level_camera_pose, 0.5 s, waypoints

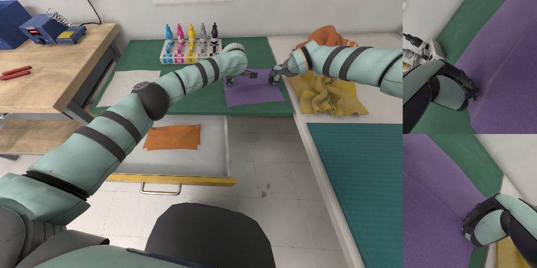R 299 431 498, 0 100 -1, 5 1 100, 1, tips 14 38 99, 17 50 103, 4 54 103. L 111 432 502, 0 100 -1, -10 -1 -99, 0, tips 13 -41 99, 17 -47 103, 4 -55 103. Base. Head 10 46. Camera 1243, -4 87 49, 100 4 0
R575608374500600499505501600001t500500500i500500500m500500500 L528608375500600499490499401000t500500500i500500500m500500500 B500500500 E500500

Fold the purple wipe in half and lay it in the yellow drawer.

R575608374500600499505501600000t499497503i500498501m500498502 L528608375500600499490499401026t500521505i500487503m500496502
